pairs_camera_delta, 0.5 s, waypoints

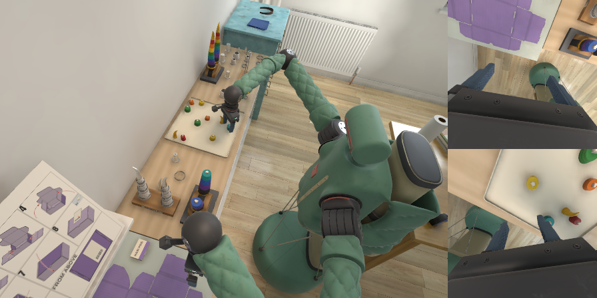R 22 -123 1368, -10 63 77, -46 -71 53, 60. L -68 311 715, -10 63 77, 23 -74 63, 110. Base. Camera 1102, 10 -63 -77

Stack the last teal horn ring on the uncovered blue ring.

R: position x=+22 y=-40 z=+103 rotation rx=-0.6 ry=+4.8 rz=+5.8 | L: position x=+0 y=-1 z=+0 | base forward=+0 left=+0 turn_left=+0.0
